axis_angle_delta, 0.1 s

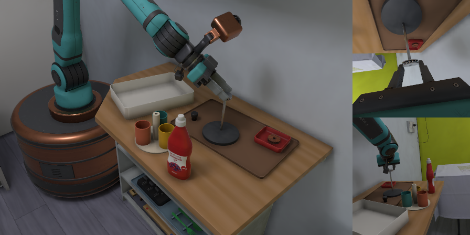R 867 167 841, 68 39 -62, -50 87 0, 38. Camera 1363 -460 1287, -62 54 -57, 65 76 2

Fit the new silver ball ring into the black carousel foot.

position: 0.0 0.0 -0.7; gripper: 3.4
